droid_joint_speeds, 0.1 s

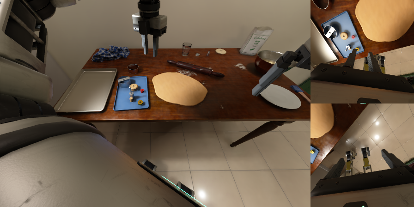R joints 116 41 -92 110 -66 98 -110, 378 -141 1054, 0 0 -100, 0 -100 0, 110. L joints 117 50 -108 90 -73 94 -142, 474 277 1017, 0 0 -100, 1 -100 0, 34. Torso joints 358. Head 30 52. Camera 105 38 1224, 53 31 -78, 51 -86 0

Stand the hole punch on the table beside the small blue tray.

[0.00, 0.01, 0.00, 0.00, 0.00, 0.00, 0.00, 0.00, -0.17, 0.58, -0.13, 0.63, -0.31, -0.25, 0.10, 0.69, 0.000, 0.00, 0.00]
